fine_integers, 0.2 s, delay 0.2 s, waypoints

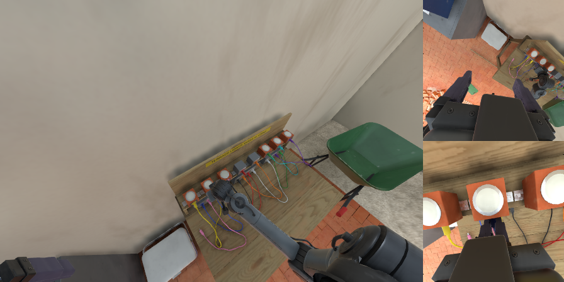R 416 -195 176, 29 -1 -96, -4 -100 0, 12. L 321 210 653, 1 0 -100, 38 -92 0, 94. Base. Camera 221 -44 956, 50 -36 -79, -58 -81 0
41647,-19542,17552,31008,-667,4551,1215,32144,21034,65281,30781,6114,71,9400,0,0,0

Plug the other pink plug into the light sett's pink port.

41456,-19577,17658,31016,-695,4499,2515,32120,21023,65256,30824,5909,-26,9400,-36,0,-5
